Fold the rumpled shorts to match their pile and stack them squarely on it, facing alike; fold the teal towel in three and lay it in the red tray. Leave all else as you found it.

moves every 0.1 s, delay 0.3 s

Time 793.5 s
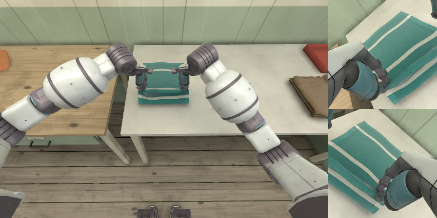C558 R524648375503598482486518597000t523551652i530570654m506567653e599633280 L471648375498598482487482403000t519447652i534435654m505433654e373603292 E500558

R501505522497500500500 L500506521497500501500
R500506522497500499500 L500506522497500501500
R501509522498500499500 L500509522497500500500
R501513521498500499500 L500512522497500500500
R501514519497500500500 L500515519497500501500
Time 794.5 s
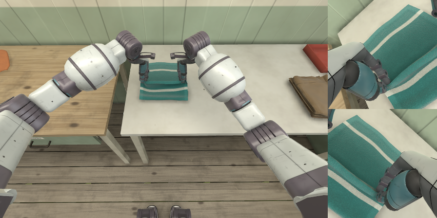C558 R525657397505596471486529595000t523551652i530570654m506567653e589626296 L471657397496595470487470406000t519447652i534435654m505433654e388602305 E500558

R501515504 L500514504
R501511503499500499500 L500511502499500500500e503500502
R500506501 L499507500
hold
hold
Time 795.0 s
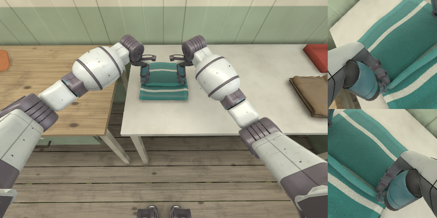C558 R525666400505594466486534593000t523551652i530570654m506567653e585625299 L471665400496594466487466407000t519447652i534435654m505433654e393604307 E500558

hold
hold
Rt502524490i499483493m501495497 Lt505476489i495516492m501508496
Rt500506497i499496497m500503499 Lt503495497i497503497m501499499
Rt499490501i499506500m500510501 Lt503511501i497490500m501491500
Rt498486501i499508500m500510501 Lt504516502i499487501m501489501
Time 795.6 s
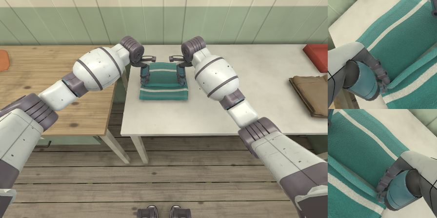C558 R524667400506594466487535593000t523551652i530570654m506567653e584625299 L471667400496594466487466407000t519447652i534435654m505433654e393604308 E500558

Rt499484502i499508501m500509501 Lt504517503i498487501m500491501
Rt500492501m500503500 Lt501509501m500496500
Rt500498500i500501500 Lt500502500i500499500
Rt501500500i500501500m500501500
R500499500501500501500t500496500i500504500m500504500 L501499500t499502500i501498500m500497500
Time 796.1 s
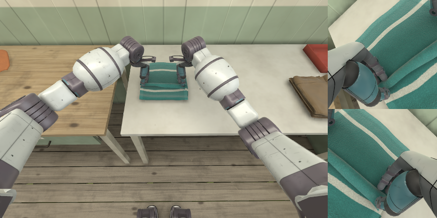C558 R525667400506594466487535593021t521537653i530578655m506579654e584625299 L471667400496594466487466407022t522463653i529421655m506421655e393604307 E500558

R501498500503500501500t500493500i500507500m500507500 L500498500502500500500t500506500i500494500m500493500
R501498499504500501500 L500498500504500500500t500506500
R501499499506500501500t500497500 L500500499506499500500
R500500499507500501500 L500500498507500499500
R500500498507500501500t500499500i500501500m500501500 L500500498507500499500
R500499498506500501500t500496500i500504500m500504500 L500500498506500499500t500504500i500496500m500497500
